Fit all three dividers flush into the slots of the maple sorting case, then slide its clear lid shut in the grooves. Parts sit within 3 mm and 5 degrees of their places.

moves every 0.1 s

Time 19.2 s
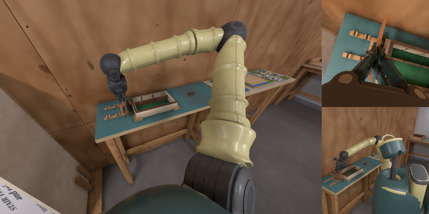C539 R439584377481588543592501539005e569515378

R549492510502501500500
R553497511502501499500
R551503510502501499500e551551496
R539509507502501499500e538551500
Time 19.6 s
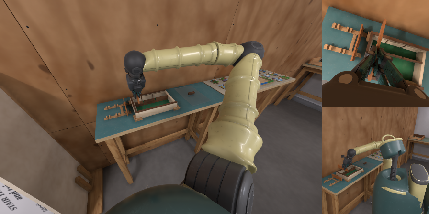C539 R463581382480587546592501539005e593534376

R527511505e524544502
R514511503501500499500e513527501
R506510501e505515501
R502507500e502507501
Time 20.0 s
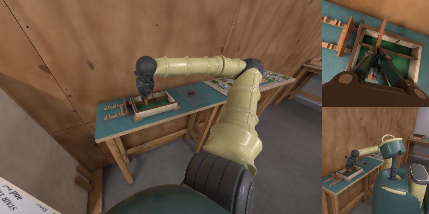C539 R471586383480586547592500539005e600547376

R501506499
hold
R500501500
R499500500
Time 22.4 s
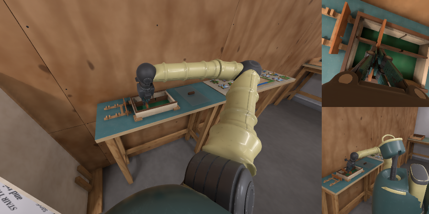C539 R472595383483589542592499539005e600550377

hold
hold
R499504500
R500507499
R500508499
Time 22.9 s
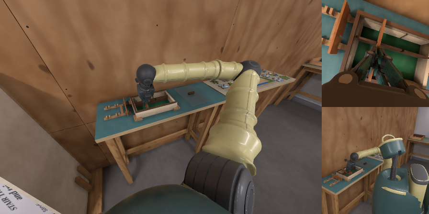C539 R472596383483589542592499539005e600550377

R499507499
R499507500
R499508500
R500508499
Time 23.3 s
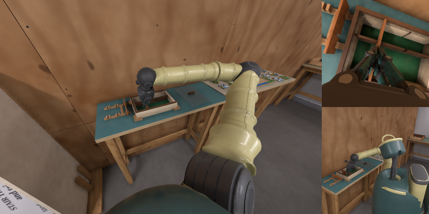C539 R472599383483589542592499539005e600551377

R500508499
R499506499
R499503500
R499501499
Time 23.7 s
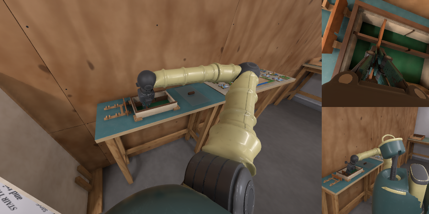C539 R472603383483589542592499539005e600552377

hold
hold
hold
R499500500500500500514
R499500500500500500512
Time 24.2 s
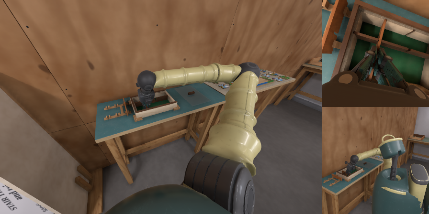C539 R471603383483589542592499539006e600552378

hold
hold
hold
hold
R500491499500500500514
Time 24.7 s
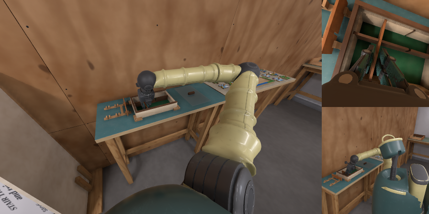C539 R471602383483589542592499539018e600552378

R500481499
R498471500
R494465501498501499500
R480463505493500497500
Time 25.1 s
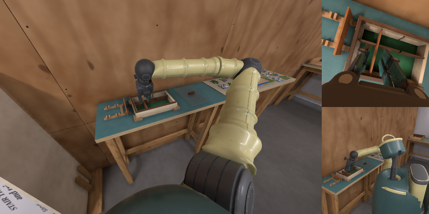C539 R470591383484590541592499539032e598547377

R465467508488500495500
R453481510485500494500
R447495512483500493500
R446506513482499493500e434472514
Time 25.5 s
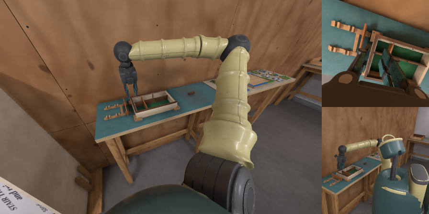C539 R449583388494598517592499539032e576525380

R449513512482499494500
R463519509487500496500
R480522505493500498500
R493519502
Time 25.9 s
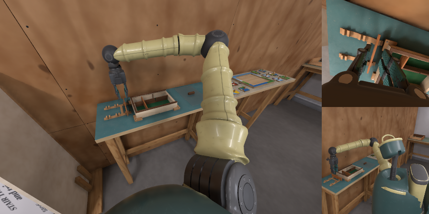C539 R435590392500600500592500540032e555521385

R498514501
R500508500
R501504499
hold
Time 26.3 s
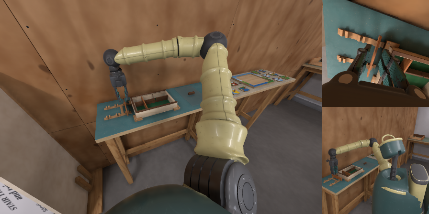C539 R435594392500600500592500540032e554523385

hold
hold
R500506500499501500500
R500511500
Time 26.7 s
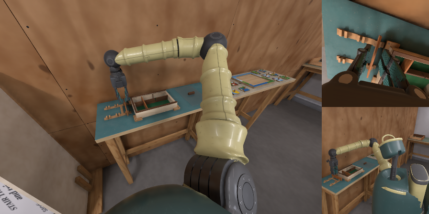C539 R435596392500600499592501539032e554523386

R500515501
R500517500
R500515499
R500512499
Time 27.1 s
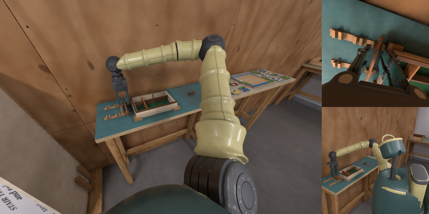C539 R435602392500600499592501539032e554525387

R500508499
R500504499
R500502500
hold
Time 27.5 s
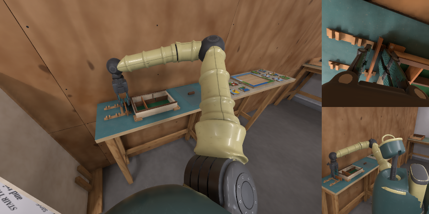C539 R435604392500600499592501539032e554526387

R500500499500500500468
hold
hold
hold
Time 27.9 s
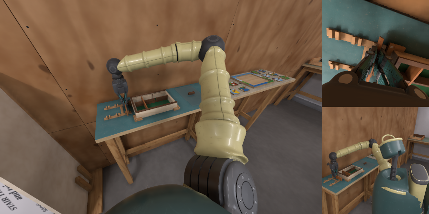C539 R435604392500600499592501539005e554526387

hold
hold
R500498500
R499495500
R499490499
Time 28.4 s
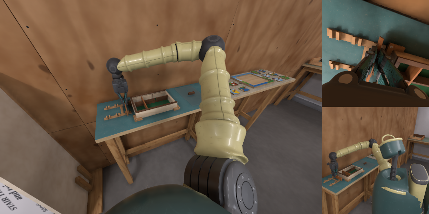C539 R435603392499600499592501539005e554526387

R500484499
R501478500
R501474500
R502474500
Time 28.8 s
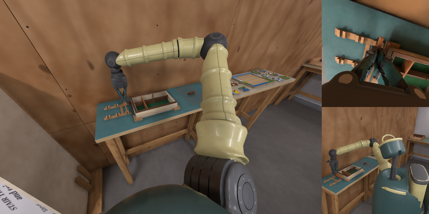C539 R436595392499600499592501539005e555523385

R504477501e507497497
R505484501e507501499
R505491501
R502496500
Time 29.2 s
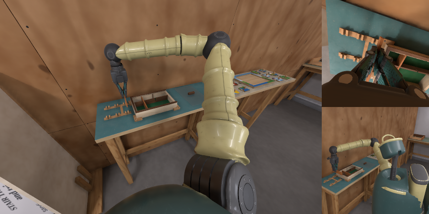C539 R438588393499600499592501539005e558522384

hold
R500499499
hold
hold
R502499499500495500500
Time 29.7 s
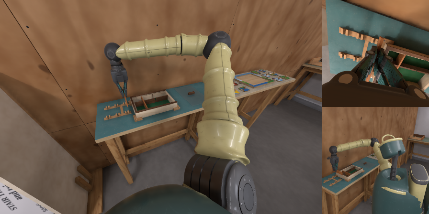C539 R438587392500600499592501539005e558522384

R505498499500490500500
R509498499500484500500
R512497499500479500500
R514496499499473499500
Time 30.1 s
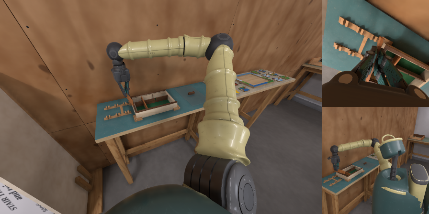C539 R442586392499600499580501559005e562525385

R516496499499469499500
R517496499500468499500
R518496498500468499500
R518496498500468499500
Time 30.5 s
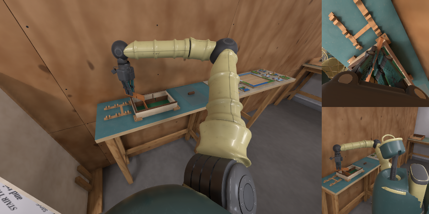C539 R448585392501600499549500587005e568529385

R517496498500467499500
R517496498500467499500
R517495498500468499500e515514500
R517495499500468499500
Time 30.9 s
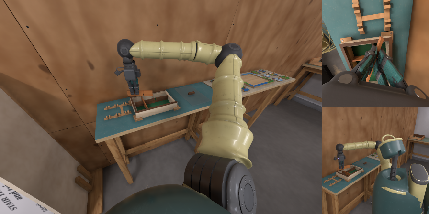C539 R457583391502600501496499600005e575535384

R518496499500467499500
R517497498500467499500
R518497498500468499500
R519499498501468499500
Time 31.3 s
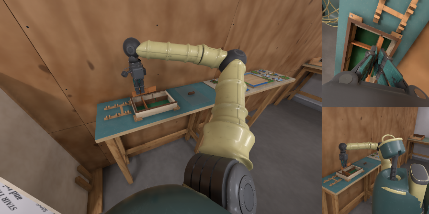C539 R465582391502600502448499586005e583540383

R520500498501467499500
R520501498500467500500
R521502498500468500500
R522502499501468499500
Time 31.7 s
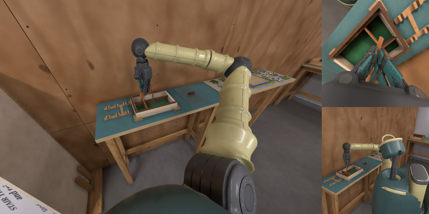C539 R474582390500600504414498551005e592548381

R521501498501467499500
R520501498500467500500
R521502498500467500500
R521502498501468500500
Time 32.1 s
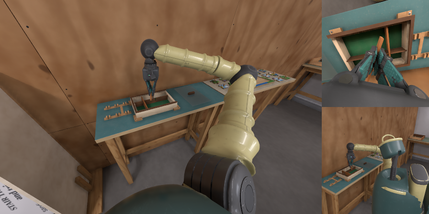C539 R482583390498600505400498509005e601556378

R520503498501469500500
R516505498501474500500
R511507499500482500500
R506509499500489499500
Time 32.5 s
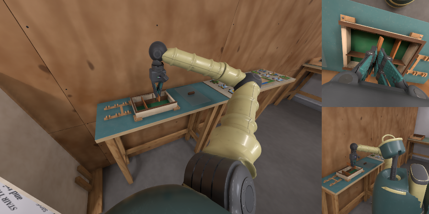C539 R490585390495600505406497467005e607564375

R503510499500495499500
R501508499500498500500
R500505499
R500503499
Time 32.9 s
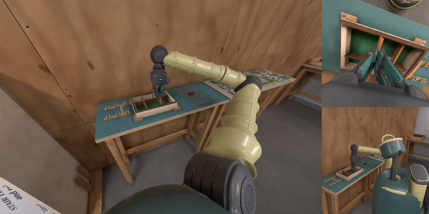C539 R492589389495600505408498460005e609567374

hold
hold
hold
R500500501502500500500
R499501502503500499500
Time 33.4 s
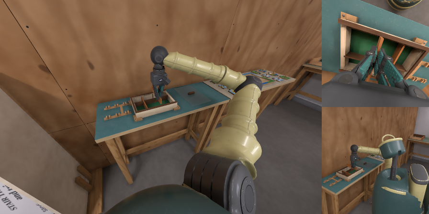C539 R492590390495600506408498460005e609567374

R499503501503500500500
R500505499503500500500
R501506499503500501500
R500507499502500501500
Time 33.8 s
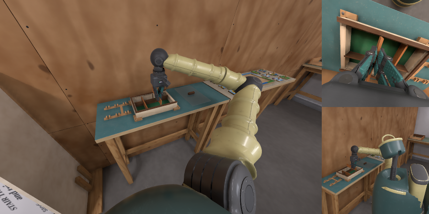C539 R492592390495599510408499460005e609568374

R500506499501500501500
R500505498
R500504498
R500504499498500499500
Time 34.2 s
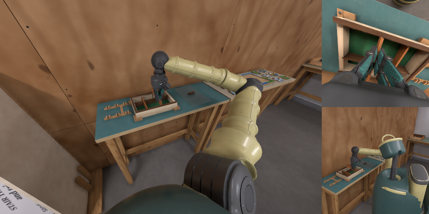C539 R492594390494599511408499460005e611570373

R500503499496500498500
R499502499496500498500
R499502500496500498500
R499502500496500498500
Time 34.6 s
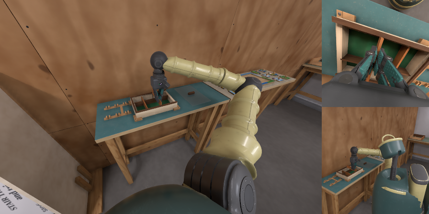C539 R492595390496600506408499460005e609568374

R499502501497500498500
R500501501498500499500
hold
hold
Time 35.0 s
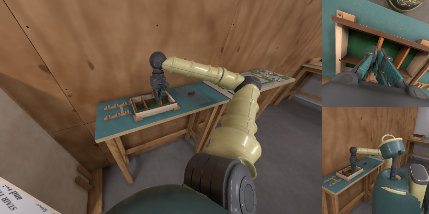C539 R492596390498600501408499460005e608567374

R500499500500500499500
hold
hold
R500500500500500500500
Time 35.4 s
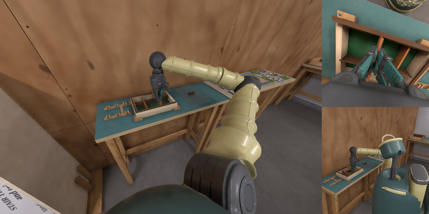C539 R492596390499600501408499460005e608567375

hold
R500503499
R499507499
R499507500
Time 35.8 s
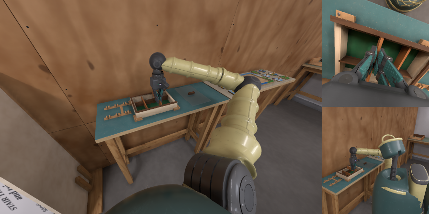C539 R492597390499600501408499460005e608568375

R500506500
R500507499
R500508499
R500508500
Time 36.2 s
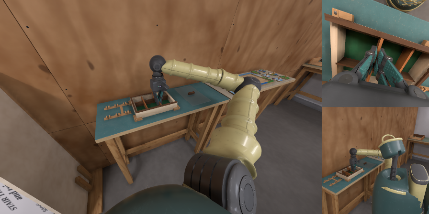C539 R492601390499600501408499460005e609569374

R500507500
R500506499
R500504499
hold
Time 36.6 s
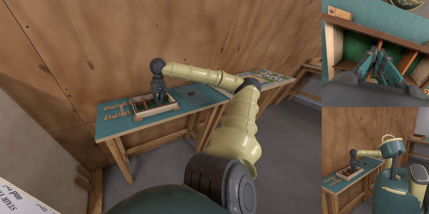C539 R492604390499600501408499460005e609570374

hold
R499500500500500500514
R499500500500500500512
hold
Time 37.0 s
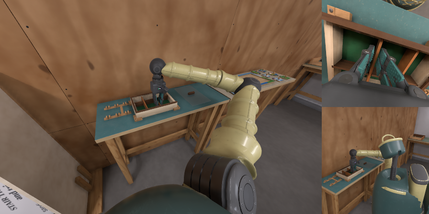C539 R492604390499600501408499460020e609569374

R500499499
hold
hold
hold
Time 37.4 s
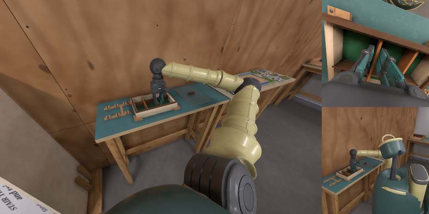C539 R492604390499600501408499460018e609570374

R499491499500500500526
R500482499
R501472500
R503465502499503500500
